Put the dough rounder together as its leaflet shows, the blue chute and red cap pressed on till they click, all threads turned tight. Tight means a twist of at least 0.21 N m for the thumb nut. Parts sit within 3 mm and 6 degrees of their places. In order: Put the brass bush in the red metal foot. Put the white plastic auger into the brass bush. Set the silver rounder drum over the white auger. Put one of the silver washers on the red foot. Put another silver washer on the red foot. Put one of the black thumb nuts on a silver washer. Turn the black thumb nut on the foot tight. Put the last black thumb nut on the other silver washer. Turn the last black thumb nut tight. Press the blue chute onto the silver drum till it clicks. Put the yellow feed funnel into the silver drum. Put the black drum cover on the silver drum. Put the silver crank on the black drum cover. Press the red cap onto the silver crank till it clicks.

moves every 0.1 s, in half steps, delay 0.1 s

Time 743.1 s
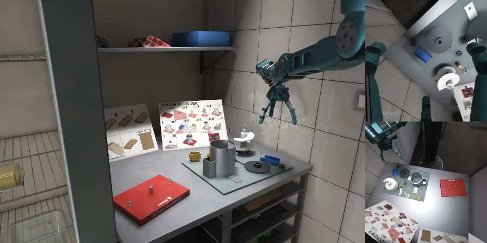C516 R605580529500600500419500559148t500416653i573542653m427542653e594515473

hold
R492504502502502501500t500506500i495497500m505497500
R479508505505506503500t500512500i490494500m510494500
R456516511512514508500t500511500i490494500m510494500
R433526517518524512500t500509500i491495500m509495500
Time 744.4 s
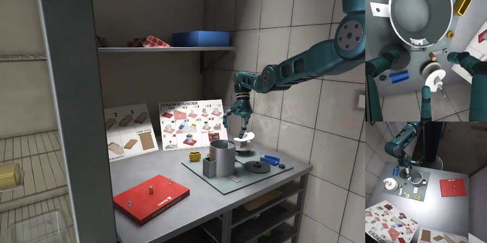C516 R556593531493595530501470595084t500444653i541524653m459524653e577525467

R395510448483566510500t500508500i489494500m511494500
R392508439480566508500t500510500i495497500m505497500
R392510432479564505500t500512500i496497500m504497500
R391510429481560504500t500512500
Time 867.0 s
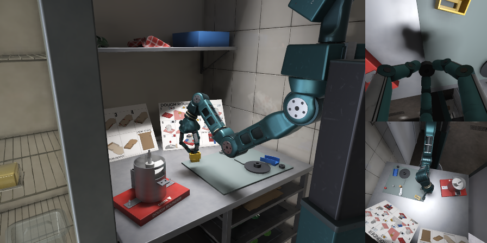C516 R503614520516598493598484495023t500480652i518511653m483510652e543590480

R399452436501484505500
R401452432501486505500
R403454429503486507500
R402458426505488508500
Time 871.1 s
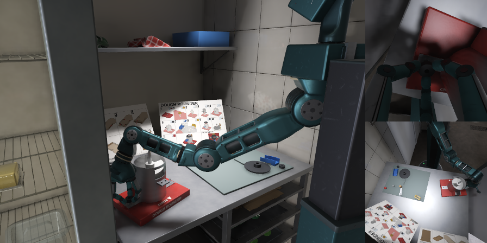C516 R446632448512599508581486557023t500480652i518511652m483510652e517586441

R500508500i489491494m510496495
R500504500i489491494m510496496
Ri489491494m510496496
Ri489491495m510496496
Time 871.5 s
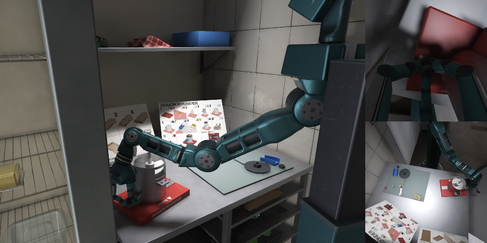C516 R446633448511599508581486557025t500480652i519511653m482510652e517586441

Ri489491494m510495495
Rt500506497i491493496m508497497
Rt500502499i497498499m503499499
Rt500499500i501500500m499500500
Rt500499500m499501500
Rt500498500i501501500m498501500
Rt500498500i502501500m498501500
Rt500494500i505503499m495503500
hold
Rt500496500i503502500
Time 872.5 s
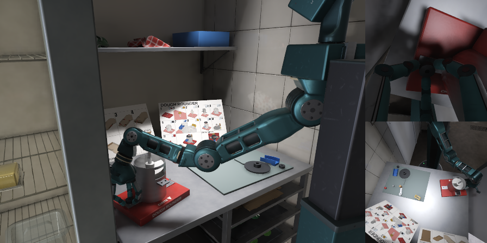C516 R445633448511599508581486557034t500475652i523513652m478513653e517586441

Rm498501500
Rt500499500
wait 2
R495504497
R491506492
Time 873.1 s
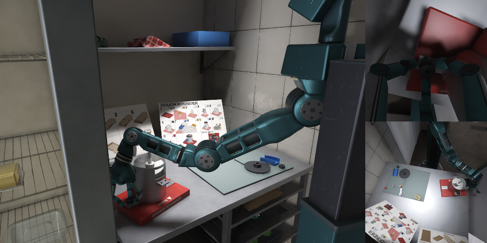C516 R445634448511599508581486557040t500472652i525514653m476514653e516586441

R487506490
R489506495
R499502518
R508500537
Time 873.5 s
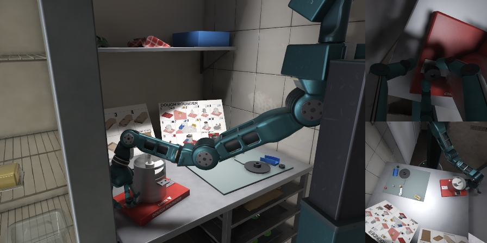C516 R443635448512599508581486557040t500472652i525514653m476514653e515584441

R496500521
R475500492
R457500474m503498499
R456500469m507496498
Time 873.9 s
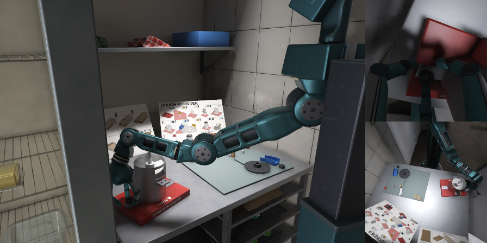C516 R440635449512599507581486557046t500472652i525514653m468519654e512577442

R482500464m510494497
R517500457m509495497
R538500472m502499500
R542498504m499501501
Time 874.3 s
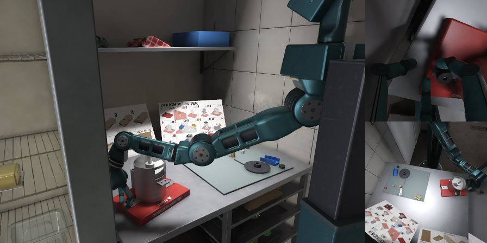C516 R441635441511599507581487557038t500472652i525514653m478513651e514583438

R542500523
R555504529
R533502534i494496498
R492498544i493496498
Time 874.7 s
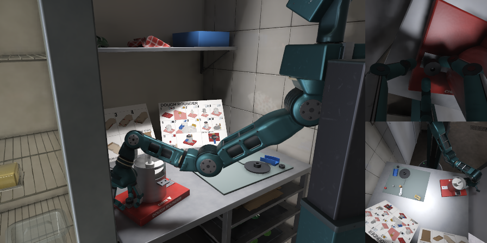C516 R448635447511599508581487558041t500472652i526515653m476514652e519590441

R463498529i497498499
R456502499t500501500i499500500
R455502477i501500500
R456500473
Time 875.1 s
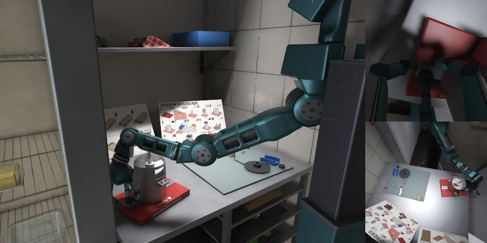C516 R441635449513599507581486557045t500472652i524514652m468518654e512578442

R476500467m509495498
R507500458m509495497
R532502466m504498499
R541500494m500500501
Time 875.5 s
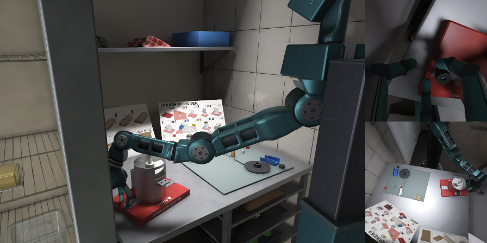C516 R440635441511599507581487557039t500472652i524514652m477513652e514582438

R542500519m499501501
R552502529
R547502534
R507500542i494496499
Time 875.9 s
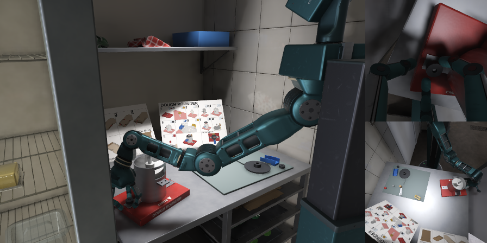C516 R448635447511599508581487558042t500472652i527516653m476514653e519590440

R470498538
R455502508i499499500
R454504484
R454500472
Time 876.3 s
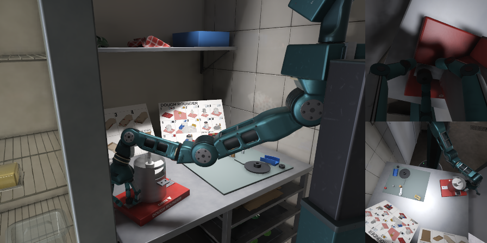C516 R441635449513599507581486557045t500472653i524514652m468518654e513579442

R468498469m509495498
R498500461m510494497
R527502460m505497498
R541502483m501500500
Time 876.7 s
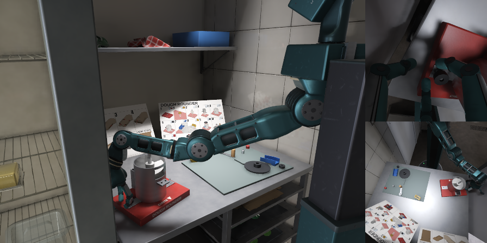C516 R440635442511599507581487557038t500472653i524514652m477513652e513581438

R541498513m499501500
R547500526
R555502533m499501500
R523500540
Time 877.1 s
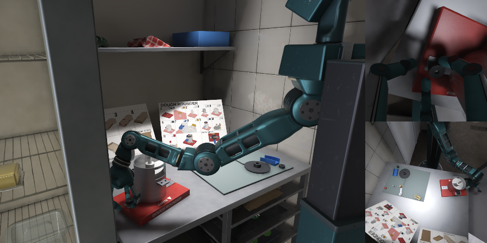C516 R447635446511599508580487558042t500472653i528516653m476514652e519590440

R478498543i495497499
R457500516i499499500
R455504489
R455500475
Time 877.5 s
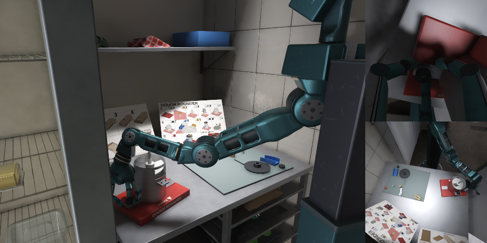C516 R443635450512599507581486557043t500472653i524514653m471517653e515583443

R462498470m507496499
R488500462m510494498
R519502458m508495498
R538504476m502499500
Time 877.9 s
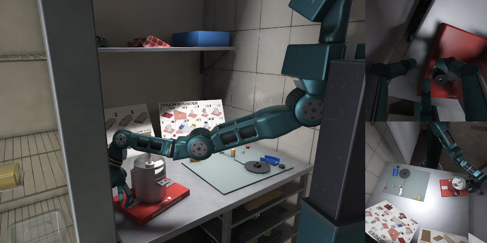C516 R439635442511599507581487557039t500472653i524514653m477514652e512579438

R542500507
R544498524m498501501
R556502532m499501500
R532500536i495497498
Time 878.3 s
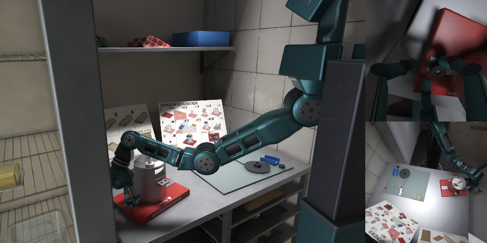C516 R447635446511599508580487558043t500472653i529517654m476514653e519590440

R489498545i494496498
R460500527i498499499
R455504496
R456502476
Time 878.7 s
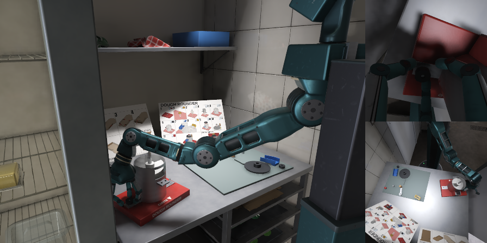C516 R442635450512599507581486557044t500472653i524514652m470517653e514581443

R457498471
R479498466m509495498
R509500459m509495498
R535504470m503498499
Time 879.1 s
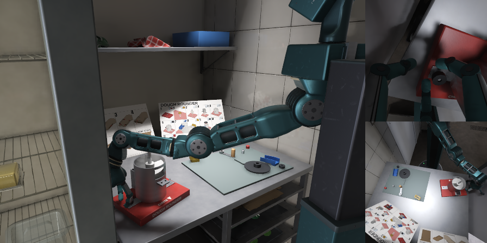C516 R438635443511599507581487557039t500472653i524514652m476514652e512578439

R542500497m500500501
R542498519m499501500
R552502530
R545504525
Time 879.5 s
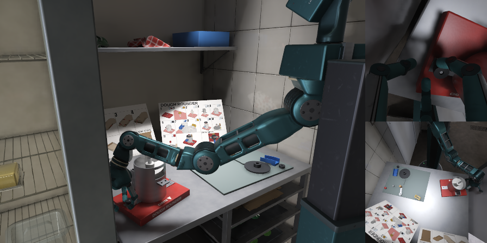C516 R445635445511599508580487558043t500472653i529517653m476514652e518588439

R496498510i494497499
R466496503i495497499
R471500498i496498499
hold
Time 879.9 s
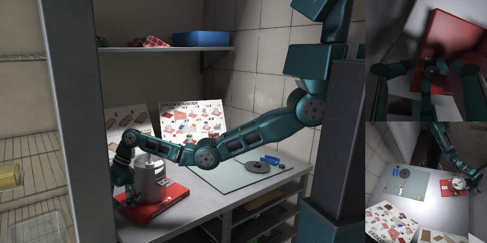C516 R443635446512599508581486557040t500472653i524514652m476514652e515583440

Ri499499500
Ri501500500
hold
R501502503
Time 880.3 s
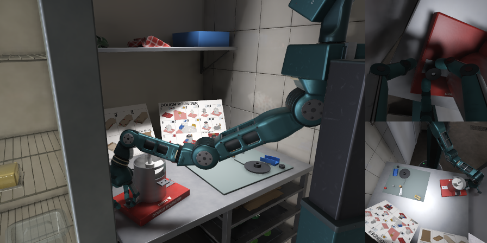C516 R443634446511599508581486557039t500472653i524514652m476514652e515583440

R507504523
R511500540
R496498521502500501500
R473496491
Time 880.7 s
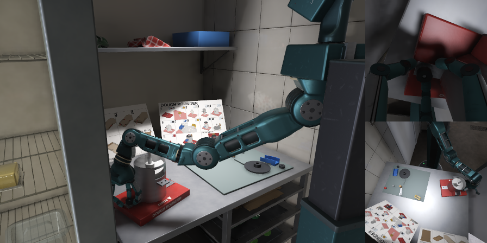C516 R444635451511599508581486557042t500472653i524514652m473516653e515583443

R457498474
R456500469m507496499
R483500462m510494498
R519500458m510494498
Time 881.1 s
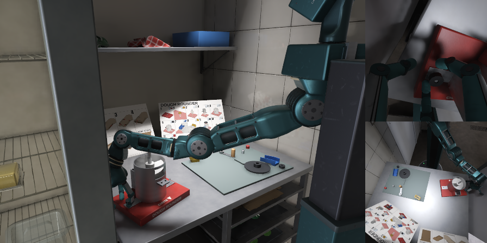C516 R437635446512599509581486557042t500472653i524514652m473516653e510574441

R540500473m502499499
R542498504m499501500
R543500522
R556502532
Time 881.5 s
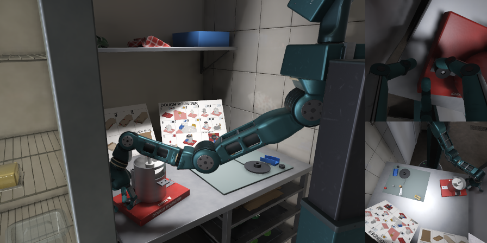C516 R443635444510599509580487558043t500472653i529517653m477514652e517587439

R534500537498502496500
R490498543i494497499
R461500525i498499500
R455504496
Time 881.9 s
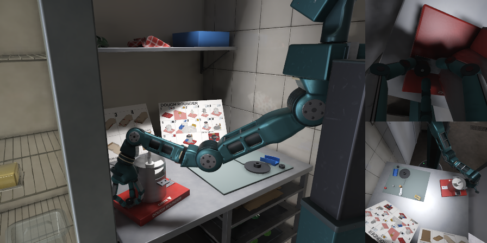C516 R445634451511599508581486557040t500471653i524514652m476514652e516584443

R455502477
R456500473
R479500466m509495498
R513500456m509495498
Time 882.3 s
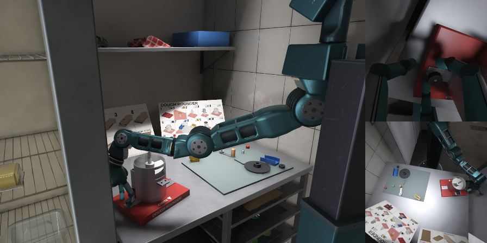C516 R437634446512599508581486557043t500472653i524514653m472516653e510574441

R535504470m503498499
R542500500m499500500
R543498522
R555502529
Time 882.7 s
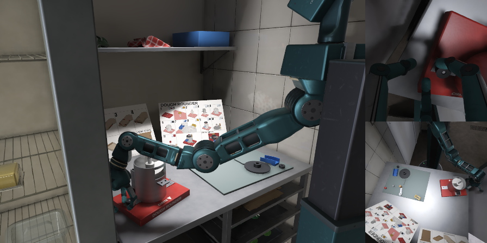C516 R443635443510599509580487558043t500472653i529517654m476514652e517587439

R540502534
R498498541i493496498
R466498529i497498499
R457502497i499500500
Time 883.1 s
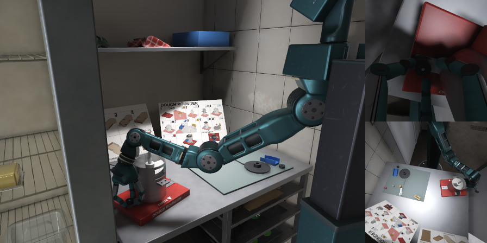C516 R445634450511599508581486557040t500471653i524514652m475514652e516585442

R460502478
R459498475
R477496469m506496499
R507498462m507496498
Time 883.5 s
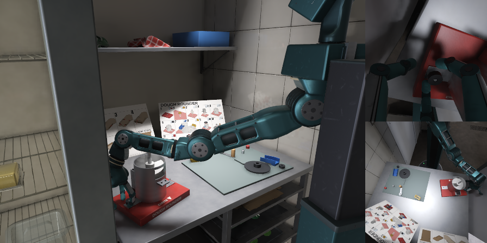C516 R438634445511599508581486557041t500472653i524514653m474515653e510575440

R530504474m503498500
R536500506m501500500
R539498524m499501500
R549502527i501500500
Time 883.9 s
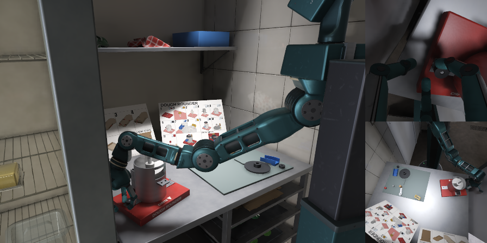C516 R443634444510599508580487558042t500472653i528516654m476514652e516586439

R538502530
R500498538i496498498
R470498526
R462502498
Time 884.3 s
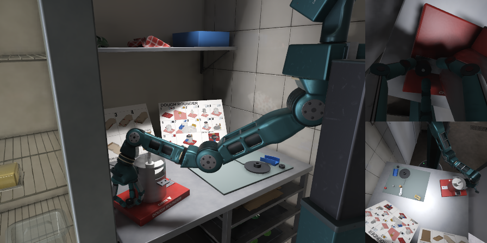C516 R445634451511599508581486557040t500471653i524514652m475514652e516585443

R461502476
R460498473i500500501
R477496469m506496499
R507498462m507496499
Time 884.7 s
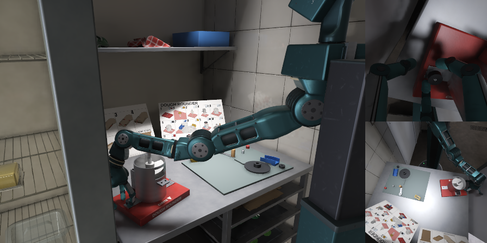C516 R438634445512599508581486557041t500472653i524514653m474515653e511575440

R528502473m502499500
R536502506
R538500526
R549502527
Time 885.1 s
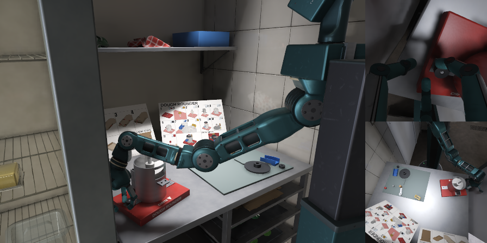C516 R443634444510599508581487558042t500472653i527516654m476514653e516586439

R538502530i497498499
R500498538i496498498
R471498525
R463502496
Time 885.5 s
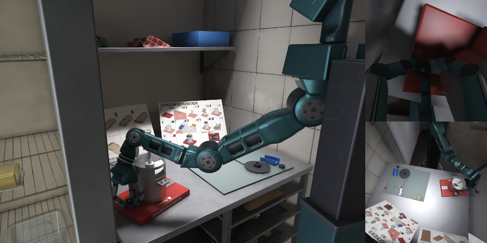C516 R445634451511599508581486557039t500471653i524514652m476514653e516585442

R460502478
R457498474
R477496469i501500501m506497498
R507498462m507496498
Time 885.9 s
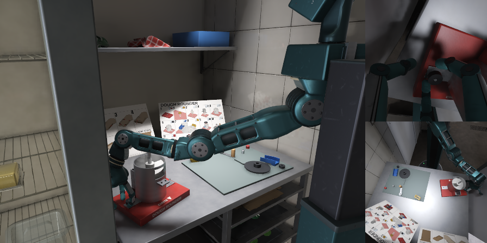C516 R438634445512599508581486557041t500472653i524514652m474515653e511575440

R530502474m502499499
R536500506
R539500524
R549502527i500500499
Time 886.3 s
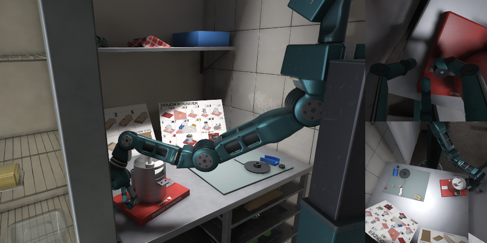C516 R443634444510599508581487558042t500472653i528516654m476514652e516586439

R532502517i496498498
R487498506i495497498m499500500
R465498500i496498499
R476502497
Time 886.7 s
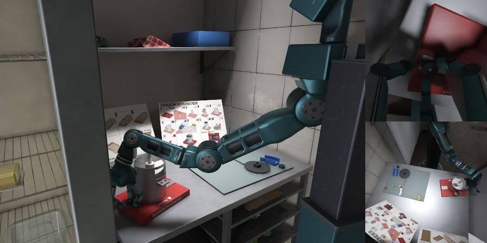C516 R444634446511599508581486557040t500472653i525514652m476514652e515584440

Ri499500500
hold
Ri501501500
hold
